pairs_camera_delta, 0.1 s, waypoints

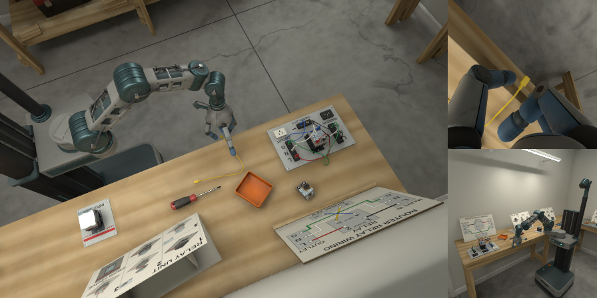R -9 -62 1253, 8 62 78, 92 -34 17, 33, tips 0 -26 158, -24 0 99, 0 26 157, -127 0 135. Base. Camera 1996, -7 -38 -92

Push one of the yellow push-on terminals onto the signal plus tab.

position x=+2 y=+6 z=+4 rotation rx=+0.7 ry=+0.2 rz=-0.3 grip=+1 thumb thumb_x=+0 thumb_y=+0 thumb_z=+0 index index_x=+0 index_y=+0 index_z=+0 middle middle_x=+0 middle_y=+0 middle_z=+0 ring ring_x=-1 ring_y=+0 ring_z=-1 | base forward=+0 left=+0 turn_left=+0.0
